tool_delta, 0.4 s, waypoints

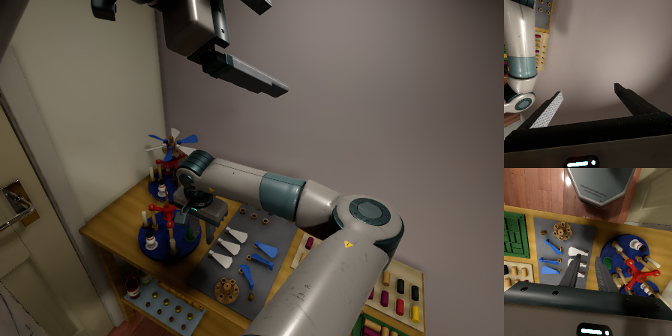R -58 634 459, 4 99 9, -90 0 44, 34. L 38 106 416, 69 44 58, -24 -61 75, 128. Base. Camera 1610, 8 63 77, 99 -12 0

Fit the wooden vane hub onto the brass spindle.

R541393598500511500500 L499499500500500500500 B500500500
